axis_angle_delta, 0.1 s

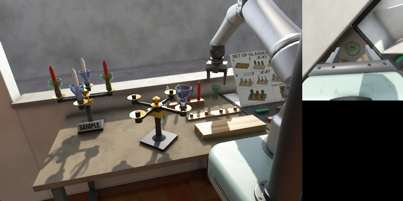R 714 -134 114, 15 -13 -98, -65 -76 0, 78. Base. Camera -282 416 488, 91 -14 -40, -18 -98 -7

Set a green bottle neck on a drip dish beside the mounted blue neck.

position: 0.0 0.1 -1.1; rotation: -0.20 -0.87 0.45 0.1
base: 0.0 0.0 0.0
